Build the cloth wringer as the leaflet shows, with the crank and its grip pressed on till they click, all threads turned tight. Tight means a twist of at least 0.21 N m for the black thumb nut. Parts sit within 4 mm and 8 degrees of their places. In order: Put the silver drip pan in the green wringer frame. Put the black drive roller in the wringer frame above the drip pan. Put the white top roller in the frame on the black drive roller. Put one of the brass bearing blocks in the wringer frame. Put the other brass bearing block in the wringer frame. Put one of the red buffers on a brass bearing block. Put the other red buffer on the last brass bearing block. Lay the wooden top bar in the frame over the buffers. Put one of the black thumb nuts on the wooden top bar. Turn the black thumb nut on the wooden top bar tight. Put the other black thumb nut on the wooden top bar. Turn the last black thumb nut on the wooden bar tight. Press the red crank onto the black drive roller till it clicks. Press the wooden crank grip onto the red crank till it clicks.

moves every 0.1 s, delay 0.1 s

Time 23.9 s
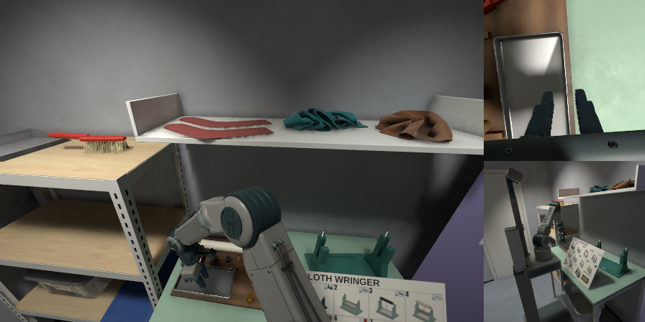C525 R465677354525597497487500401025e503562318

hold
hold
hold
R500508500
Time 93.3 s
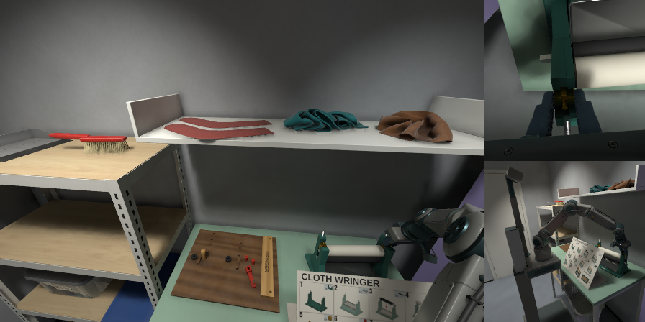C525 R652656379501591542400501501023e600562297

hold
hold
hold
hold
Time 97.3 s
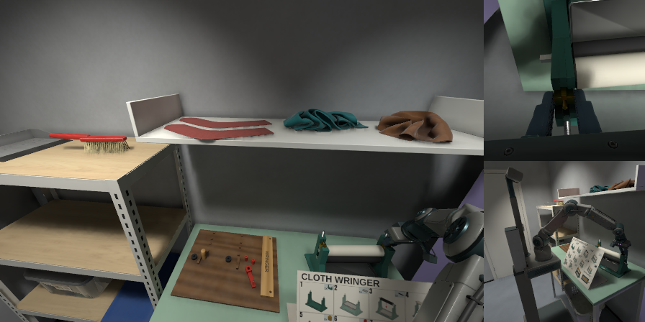C525 R652656379501591542400501501023e600562297

hold
hold
hold
hold
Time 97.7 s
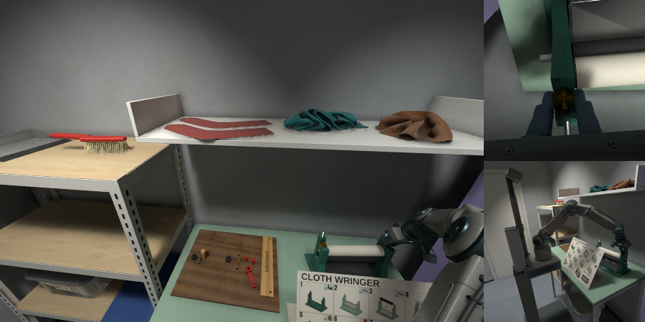C525 R652656379501591542400501501023e600562297

hold
hold
hold
hold
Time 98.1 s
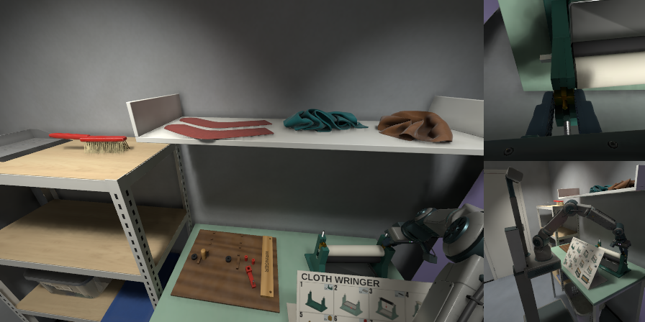C525 R652656379501591542400501501023e600562297

hold
hold
hold
hold
hold
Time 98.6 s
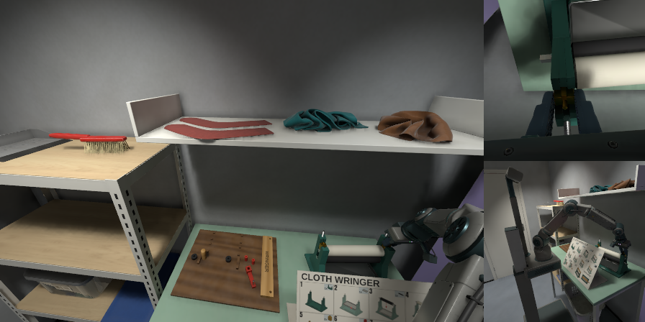C525 R652656379501591542400501501023e600562297

hold
hold
hold
hold
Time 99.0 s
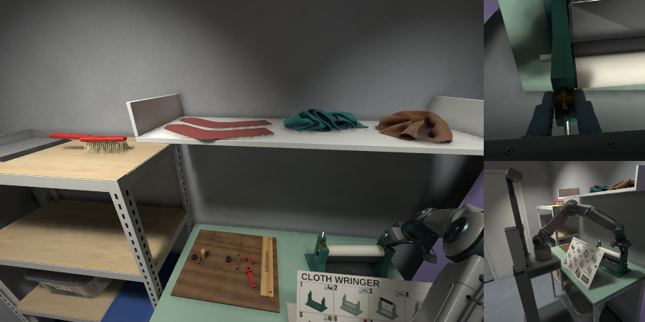C525 R652656379501591542400501501023e600562297

hold
hold
hold
hold
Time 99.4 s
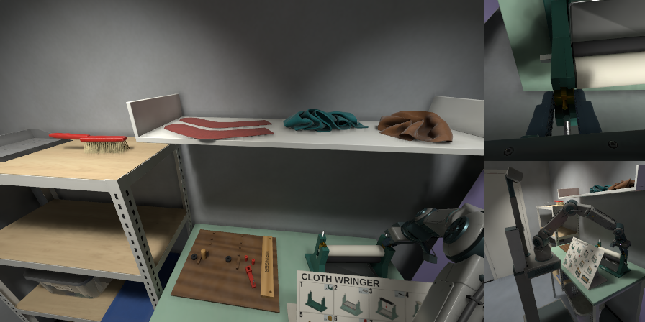C525 R652656379501591542400501501023e600562297

hold
hold
hold
hold
hold
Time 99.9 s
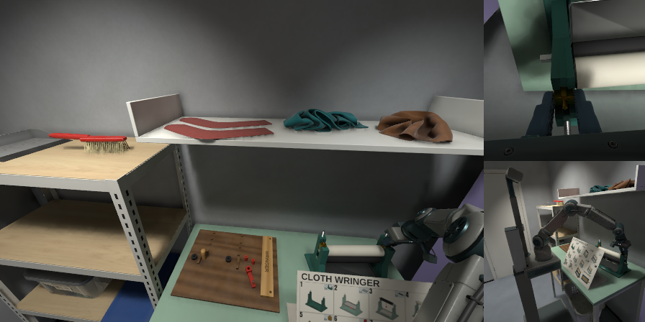C525 R652656379501591542400501501023e600562297

hold
hold
hold
hold
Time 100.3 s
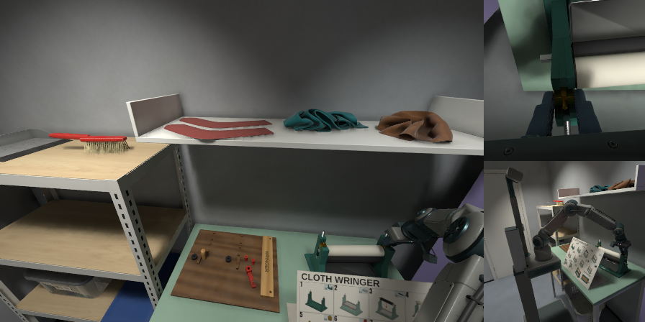C525 R652656379501591542400501501023e600562297

hold
hold
R500500501500500500511
hold
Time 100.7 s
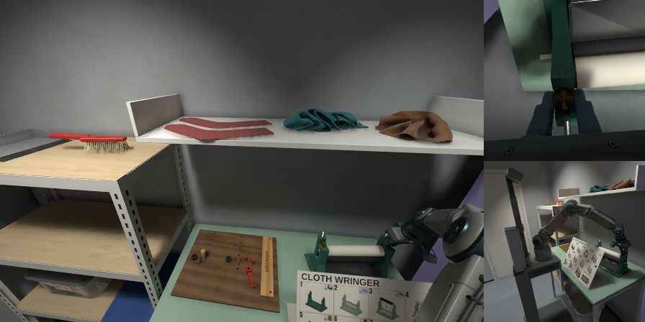C525 R652656379501591541400501501023e600562297

hold
hold
R499495497
R500487494
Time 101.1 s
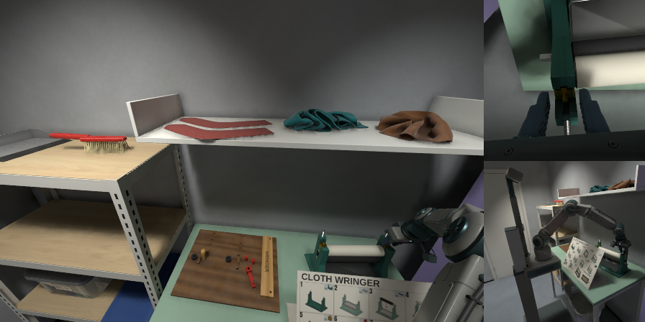C525 R652656379501591541400501501034e600562297

R496477491500500499500
R488471489499499498500
R473472489498499496500
R455479491498498493500
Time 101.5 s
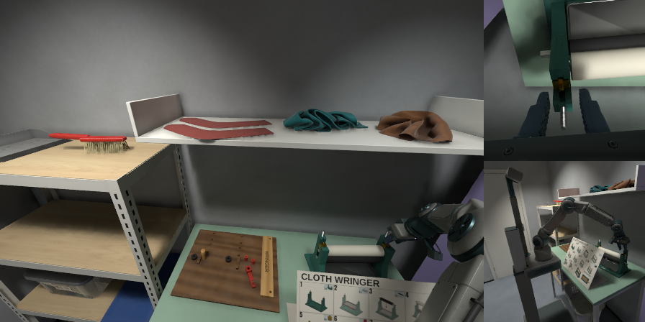C525 R648646375503591541400503501034e592553292

R441488493497497491500
R436494495497496491500
R435499497496495491497
R434503498496494492500
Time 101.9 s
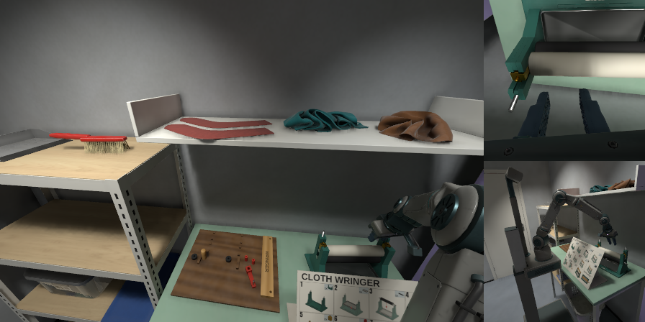C525 R624642373513592538401515496034e572541289

R433505500497493494500
R433506501497491496500
R433507502498489498500
R433508504499488500500
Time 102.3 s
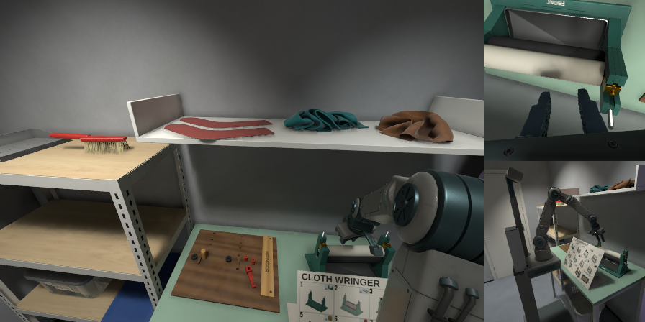C525 R595644373516592536404523483031e558536288

R433513508499487501497
R436519514500487501500
R438525517500487502500
R439529516500487504500
